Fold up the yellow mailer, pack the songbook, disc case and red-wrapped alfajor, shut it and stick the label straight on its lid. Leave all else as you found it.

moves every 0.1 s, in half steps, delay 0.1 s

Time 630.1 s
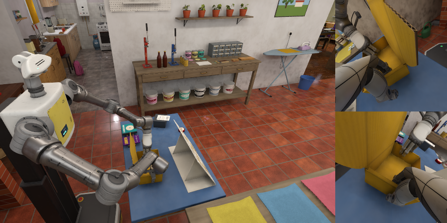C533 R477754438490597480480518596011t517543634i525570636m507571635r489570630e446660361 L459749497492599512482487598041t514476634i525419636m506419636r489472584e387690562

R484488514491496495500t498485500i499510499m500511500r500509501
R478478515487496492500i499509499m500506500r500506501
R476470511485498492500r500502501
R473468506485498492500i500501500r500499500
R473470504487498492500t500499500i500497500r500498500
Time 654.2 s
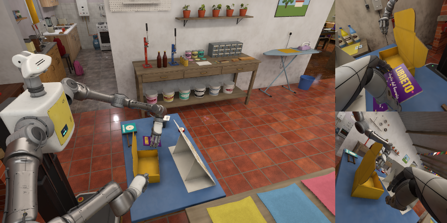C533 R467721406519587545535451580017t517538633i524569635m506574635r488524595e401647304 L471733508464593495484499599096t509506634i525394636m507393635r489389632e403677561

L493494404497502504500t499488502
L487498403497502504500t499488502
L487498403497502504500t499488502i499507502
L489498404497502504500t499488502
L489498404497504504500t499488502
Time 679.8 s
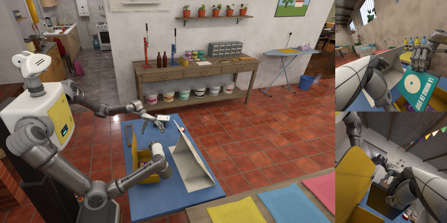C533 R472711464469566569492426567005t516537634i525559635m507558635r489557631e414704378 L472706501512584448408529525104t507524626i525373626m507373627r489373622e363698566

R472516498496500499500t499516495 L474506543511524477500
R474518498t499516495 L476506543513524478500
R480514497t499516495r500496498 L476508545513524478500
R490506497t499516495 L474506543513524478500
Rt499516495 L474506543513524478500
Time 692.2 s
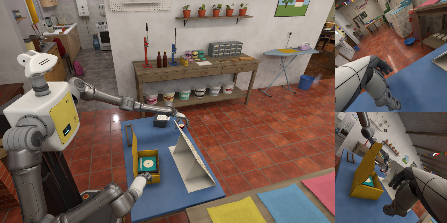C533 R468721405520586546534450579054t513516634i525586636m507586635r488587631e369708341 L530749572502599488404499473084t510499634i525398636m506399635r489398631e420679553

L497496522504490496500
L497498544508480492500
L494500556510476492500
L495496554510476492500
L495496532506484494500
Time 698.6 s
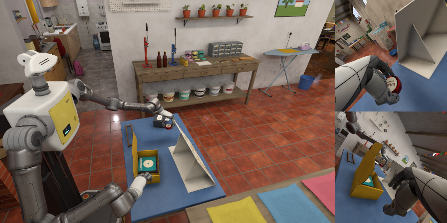C533 R468721406520586546534450579054t513516634i525586636m507586635r488587631e369708341 L498730548505600491401506515051t513485634i525419635m506417635r489423631e384690573

L435494448496540504500t500492499
L439494446496540502500t500492500
L443494444496540502500t500492500m500503500
L448496441496540504500t500492500
L454498435496538504500t500492499
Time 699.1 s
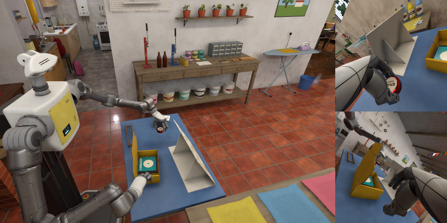C533 R468721406520586546534450579054t513516634i525586636m507586635r488587631e369708341 L482729534499599489413505549051t513485634i525419635m506417636r489423631e378685579

L460498425496538502500t500492499
L462500415496540502500t499492499
L468500409496540502500t499493499
L477502403496538502500t499493499
L483504401496538502500t499492499
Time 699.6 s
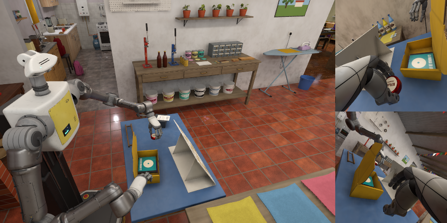C533 R468721406520586546534450579054t513516634i525586636m507586635r488587631e369708341 L473729512494599488435505575051t513485634i525419635m506417636r489423631e383685578

L485504400498540502500t499492499
L487502400498540502500t499492499
L487502400498538502500t499492499e561514450
L487502402496538502500t499492499
L485502402496538502500t499492499
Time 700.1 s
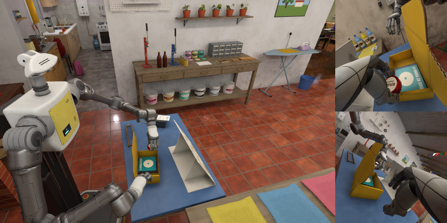C533 R468721405520587546534450579054t513516634i525586636m507586635r488587631e369708341 L469730486488599490465506594051t513485634i525419635m506417636r489423631e398688566

L485502402498538502500t499492499
L486502408498534500500t499492499
L492500442498522500500t499492499
Lt499493499
Lt499493499
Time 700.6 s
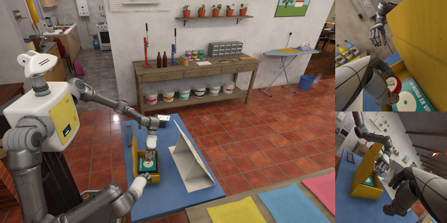C533 R468721405520586546534450579054t513516634i525586636m507586635r488587631e369708341 L467731468485599492489507599051t513485634i525419635m506417636r489423631e409689555

L498498504t499492499
Lt499492499
Lt499492499
Lt499492499
L500500502t499493499
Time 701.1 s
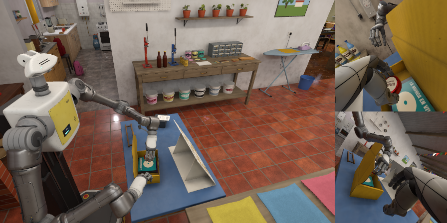C533 R468721405520586546534450579054t513516634i525586636m507586635r488587631e369708341 L467731468485599491488507599051t513485634i525419635m506417636r489423631e409689555

Lt499493499
Lt499492499
Lt499492500
Lt499492500
L498514500t499492499
L498544500t499492499
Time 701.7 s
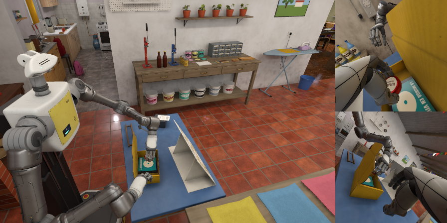C533 R468721405520586546534450579054t513516634i525586636m507586635r488587631e369708341 L467732468485599491488507599051t513485634i525419635m506417636r489423631e409689555

L498566502t499493499
L498572500t499493499
L498560500t499493499
L498544500t499492499
L498526500t499492499
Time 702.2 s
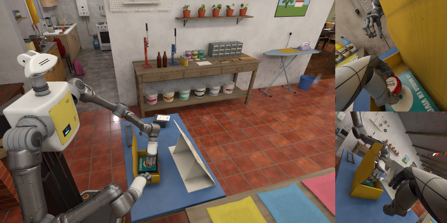C533 R468721405520586546534450579054t513516634i525586636m507586635r488587631e369708341 L467748468485598491488507599051t513485633i525419635m506417636r489423631e406694551

L496510502t499492500
Lt499493500
L498498502t499492499
Lt499492499
Lt499496500i500502500m500502500
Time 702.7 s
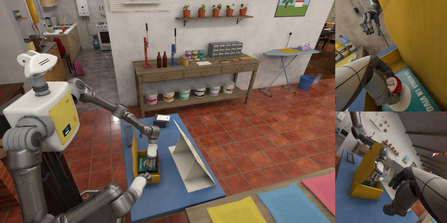C533 R468721405520586546534450579054t513516634i525586636m507586635r488587631e369708341 L467750468485598491488507599051t513485634i525419635m506417636r489423631e406694551

Lt500500501i500501500m500501500
Lt500501500i500499500m500499500r500499500
hold
Lt500500499i500498500m500498500r500498500
Lt500501500r500498500
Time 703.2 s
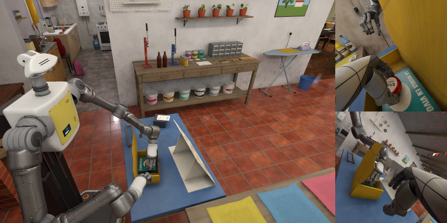C533 R468721405520586546534450579054t513516634i525586636m507586635r488587631e369708341 L467750468485599491488507599055t512487634i525418636m506415636r489422631e406694551

Lt499505500i500495500m500495500r500494500
Lt499507500i500490500m500492500r500488500
Lt499508500i500487500m500490500r500484500
Lt499507500i500489500m500491500r500485500
Lt499503500m500494499
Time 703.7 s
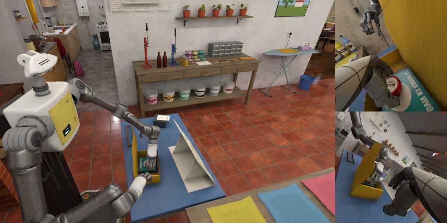C533 R468721405520586546534450579054t513516634i525586636m507586635r488587631e369708341 L467750468485599491488507599074t511495634i525405636m506405636r489407632e406694551

hold
hold
hold
L498496500
hold
L502482500500500504500
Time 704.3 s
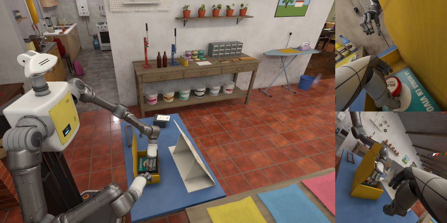C533 R468721405520586546534450579054t513516634i525586636m507586635r488587631e369708341 L467750468485599491488507599080t511497634i525402636m506401635r489401632e406694551

L508456500498500514500
L512438500497500522500
L512432502497500524500
L512436514498500518500
L507442534500500510500
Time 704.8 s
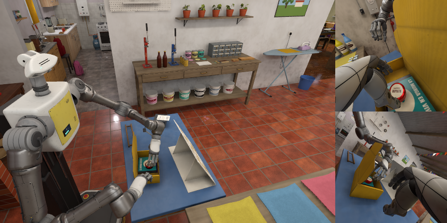C533 R468721405520586546534450579054t513516634i525586636m507586635r488587631e369708341 L470736469470595489487507599080t511497634i525401636m506401635r489401632e414687551

L501458552500498502500
L496478560498496496500
L494492562496494494500
L494498562494492496500
L494498562496492496500
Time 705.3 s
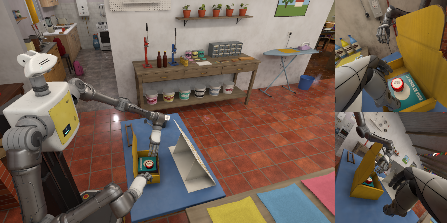C533 R468721405520586546534450579054t513516634i525586636m507586635r488587631e369708341 L470730484473595486483510598080t511497634i525401636m506401635r489401632e408684562

L494498562496492494500
L494498560496492494500
L494496560496492494500
L490494572494490492500
L481490596492486488500
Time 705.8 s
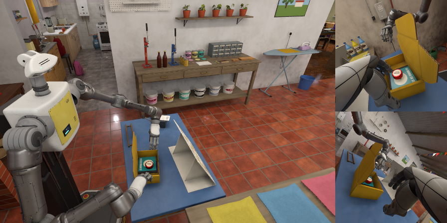C533 R468721405520586546534450579054t513516634i525586636m507586635r488587631e369708341 L469729501480596480476515596080t511497634i525401636m506401635r489401632e397683572

L473486595490482486500
L470486571488478482500
L469486549487474480500
L467484535487472478500
L465482529487472478500
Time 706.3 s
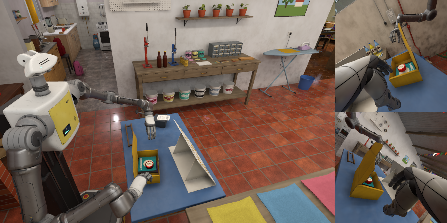C533 R468721406520586546534450579054t513516634i525586636m507586635r488587631e369708341 L463726518502595468460530587080t511497634i525401636m506401635r489401632e371682584

L461482527485472478500
L459482525485472478500
L461480523485472478500
L470484517488478484500
L484494508494490492500
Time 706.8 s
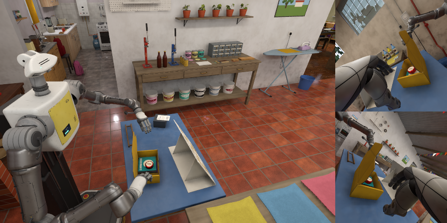C533 R468721406520586546534450579054t513516634i525586636m507586635r488587631e369708341 L454721525528587460449549571080t511497634i525401636m506401635r489401632e345684585

hold
hold
hold
hold
hold
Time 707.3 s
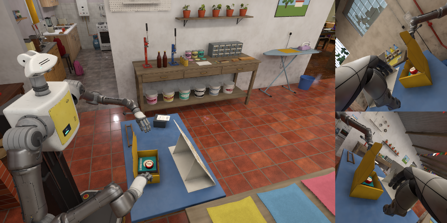C533 R468721406520586546534450579054t513516634i525586636m507586635r488587631e370708341 L454721525530587460449550570080t511497634i525401636m506401635r489401632e344685584

L494496498
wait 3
Li500499500
Lt499503500i500496500m500498500r500499500
Lt499508500i500491500m500493500r500496500
Lt498511499i499492500m500489500r500491500
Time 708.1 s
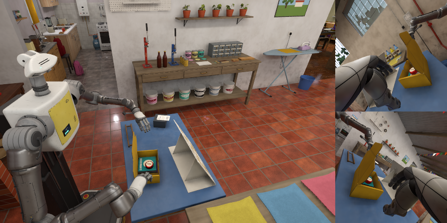C533 R468721406520586546534450579054t513516634i525586636m507586635r488587631e369708341 L454721525529587460449550570084t510499634i525399636m506400635r489400632e344685584

Lt499509499i500491499m500489500r500488500
Li500495499
hold
Lt500501500
hold
R494500498506498506500t500499500i500501500 L494500500492500504500t501493501i500506501m500504500r500503500
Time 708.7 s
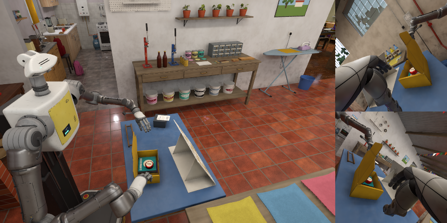C533 R468721406520586546534450579054t513516634i525586636m507586635r488587631e369708341 L454721525529587460449550570104t509510633i525388635m507388635r489387632e344685584

R486502496518498514500 L486502500480502509500t502489501i500509501m500508500r500506500
R478502493525496521500 L478502501472504515500t502488500i500511500m500510500r500509500
R476502491527494525500 L476502499468506517500t502489500i500510500m500510500r500510500
R478502491527494525500 L478502499468506517500t502490500i500510500m500510500r500511500
R478504493527496525500 L478504499468506517500t502490500i500510500m500511500r500511500
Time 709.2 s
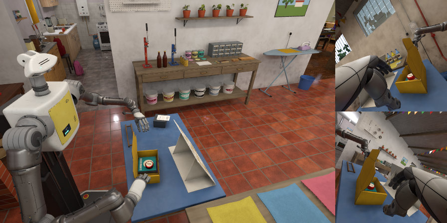C533 R463721405505579561540442571055t513515634i525587636m507586635r488587631e369708341 L449721524519579441445558560078t511495634i525402636m506400635r489399632e342688581

R478504493527496525500 L478504501467506519500t501495500i500509500m500511500r500510500
R476504493527494525500 L478504499467506519500t501496500i500504500m500505500r500504500
R476504493527494523500 L478504499470506517500t500497500i500503500m500504500r500505500
R478506493527496523500 L476506499470504517500t500490500i500505500
R476506493527496525500 L476506499468504517500t500500501i500501500m500501500r500501500
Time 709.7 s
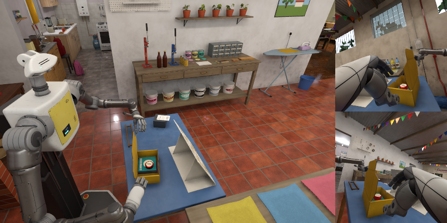C533 R457722404487560579551436557055t513515634i525587636m507586635r488587631e367709343 L443722524504560420437564545058t513486634i525413636m506412635r489411632e342694576

R476506495527494525500 L476506497468506517500t500496500i500503500m500502500r500501500
R476506497527494525500 L478506497468506517500t500503500i500498500m500501500
R478506497527494525500 L478506497467506519500
R480506499527494525500 L480506495467506519500
R482506502527494525500 L482506492470506517500
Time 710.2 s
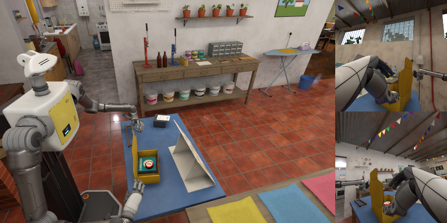C533 R451723404472533590564436544055t513515634i525587636m507586635r488587631e366712347 L437722523493533406428564528055t513484634i525413636m506413635r489413632e343699570

R482506518522496519500 L487506478476504513500
R481502542 L491504454e498514482
R483498544502500502500 L493500452
R489498524 L495498474
L498498494500500500500
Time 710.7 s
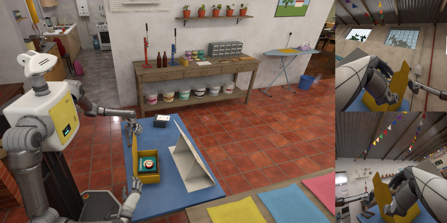C533 R446723411467519593570439537055t513515634i525587636m507586635r488587631e363714352 L434723514488519402424562521055t513485634i525413636m506413635r489413632e342703566

hold
hold
hold
R498498498
R496498496 L498498500
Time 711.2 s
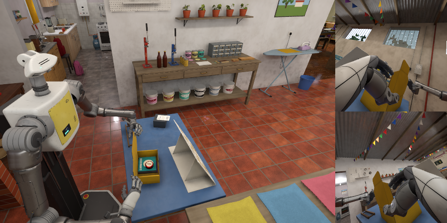C533 R446723411467519593570439537055t513515634i525587636m507586635r488587631e363714352 L434723514488519402424561521055t513485634i525413636m506413635r489413632e342703566

hold
hold
hold
Le500510486
Le497528458
Le496542434
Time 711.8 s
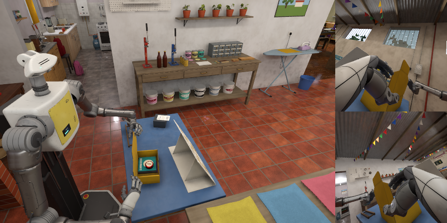C533 R446723411467519593570439537055t513515634i525587636m507586635r488587631e363714352 L435723515488519402424561521055t513485634i525413636m506413635r489413632e342705562

Le500546424
Le508544420
Le514540418
Le518532428
hold
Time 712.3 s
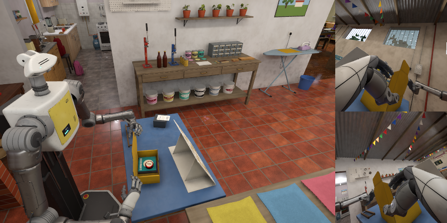C533 R446723411467519593570439537055t513515634i525587636m507586635r488587631e363714352 L435723514489519402424561521056t513485634i525413636m506413635r489413632e343716542

hold
hold
R496498512 L502500492
R495498522 L504500482
R495498522 L503498478500502498500
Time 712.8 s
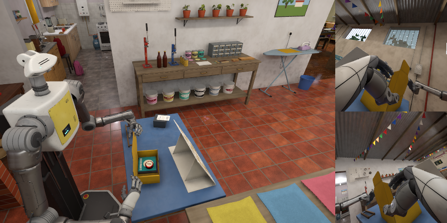C533 R446723412467519593570439537055t513515634i525587636m507586635r488587631e362714353 L435723513489519402424561521056t513485634i525413636m506413635r489413632e344716540

R498498518 L501498480
R500498514 L502498486500500500500
R504498512 L506500490
R508500510 L510500494
R514500510 L516500492
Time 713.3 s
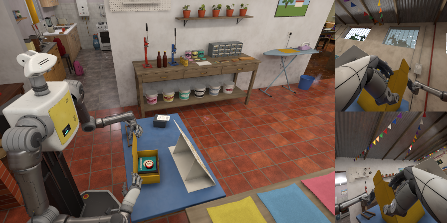C533 R447723416467519593570438537054t513515634i525586636m507585635r488587631e363715354 L436723510488519402424562521055t513485634i525414636m507414634r489413632e345717539

R520502513m499503501 L524500493m500498501
R524502515 L526502491
R514502512m499504502 L518502490m500497502
Ri500502499m499505502 Lm500496502
Li500498500
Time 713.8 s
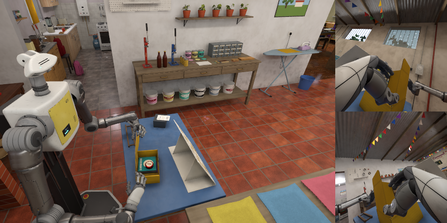C533 R452723418468518593570438536054t513515634i525586636m506584634r488587631e368715356 L442723510489518402424562520054t513485634i525415636m507415634r489413632e350717539

Rm500506503 Lm499495503
Li500497500
Ri500501501m500507503
Li500499500m500495502
Ri500499500m499506502 Li500501500
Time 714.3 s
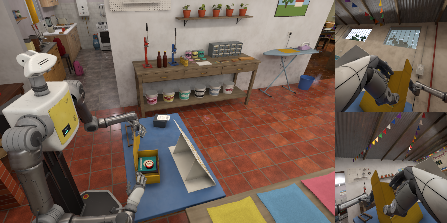C533 R452723418468519593570438536056t513515634i525588635m507587635r488587631e367715356 L442723509489518402424562520056t513485634i525412636m506413636r489413632e349717539

R496500506500498500500i500499500
hold
hold
Rm500502501 Lm499498501
hold
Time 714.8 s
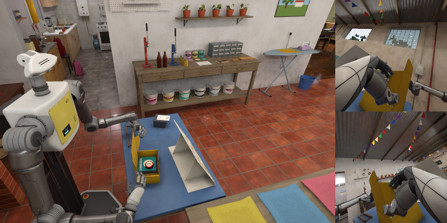C533 R452723418468518593570438536057t513515634i525587635m506589636r488587631e368715356 L442723509489518402424562520056t513485634i525413636m507412636r489413632e349717539

R500500506500500502500 L500498494500500502500
R510500512502508506500m501501501 L512500490498492506500
R516500518502514510500 L520500487496486510500m501500500
R513498520502514514500 L516498482494486512500
R507496520502514516500 L510496482496486514500m501501499
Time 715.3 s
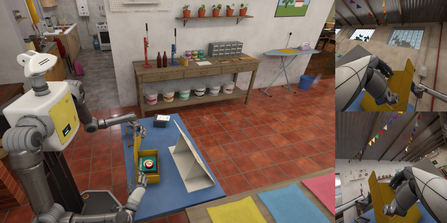C533 R455723420474516595575442530056t513515634i525587635m507587636r488587631e365716358 L445723507494516401420558514056t513485634i525415635m506411636r489413632e348718535

R504496518502514516500 L508496482496486516500i500497500
R502494518502514516500m500503500 L506494482496486516500m501502499
R499492520500514516500 L504492482498486516500i499496500e468500491
R497490522498516518500 L503490478500484518500m500503500e460496503
R495490522496516518500m500502500 L501490478500484518500i500495500m500503500e458496501
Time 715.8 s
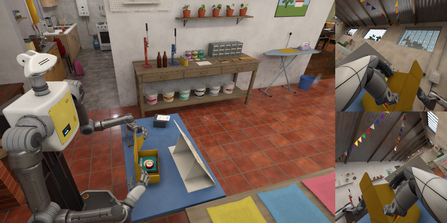C533 R457722425484512598587454520056t513515634i525587636m507588636r488587631e357717360 L448722503505512401411546501055t513485634i524416635m507411635r489413632e340718532

R493488522496516518500 L499488478500484518500
R491486522496514518500m500501500 L497486478502484518500i500493500m500504499
R489486520494514518500 L493486476501486520500i501493501m500505499
R487486520494514518500m500499500 L491484476501486520500i501492501
R485486520494512518500m500498500e477490477 L491484476502488518500i501491501m500507499
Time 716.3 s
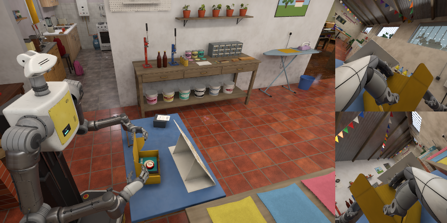C533 R456719430495515599595470509057t513515634i525587635m506589635r488587631e349716357 L448720498516515402405530489056t513485634i524417635m506410636r489413632e330717530

R486486518494510518500e483490480 L493486480504488518500
R488486518494510518500 L495486480503490520500i502490501m500508498
R488488518494510518500 L492486482503492520500m501509498
R489486520493506520500 L495486480503492520500i502489501m500510498
R493484522489504524500 L497486478505496524500i502488500m500511497e498500498
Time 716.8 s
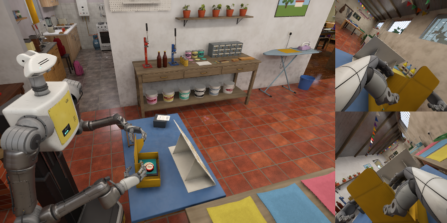C533 R453717434501521598599487501056t513515634i525587635m506587636r488587631e344716358 L447717493522521405403513481056t513485634i525417635m507409636r489413632e324716528

R497486522487502524500 L503486476507498526500i501487500e510500512
R499492522492502514500i500498500 L505490478i501486500m499512496
R502496518496500504500i500499500 L504494482i501486500m499513496
Li501485500m500514496
R498498502 Li502485500m500515496
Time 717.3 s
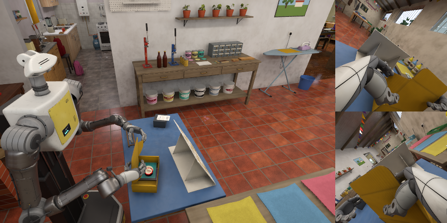C533 R453715440499528596600500501056t513515634i525586636m506587636r488588631e345719366 L448715488520527406402501479056t513485634i525416635m507409636r489413632e326717528

Rr501500500 Li502484500m500516496
L498500500502500502500
Li501483500m499517495
L500498498m499518495
Rr500499501 L500498498500500500500i501482500m499519495
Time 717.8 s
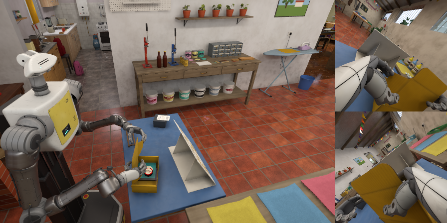C533 R453715440499527596600500501056t513515634i525586636m506587636r489588631e345719366 L448715488520527406402501479056t513485634i525416635m507409636r489413632e326717528

L498498498m499520494
Li502481500
L498500500500504498500m500521494
L502506504498512490500i502480499m500522493
L504512508496520482500i503480499
